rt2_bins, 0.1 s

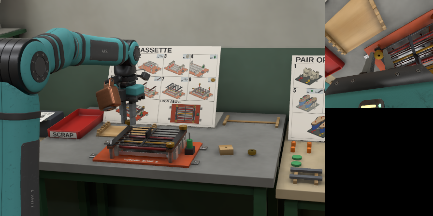R 697 144 78, 0 0 -100, 1 -100 0, 24. Camera -598 -880 598, 79 54 -28, 55 -83 -4

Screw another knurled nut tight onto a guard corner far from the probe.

0 128 128 127 128 128 128 254
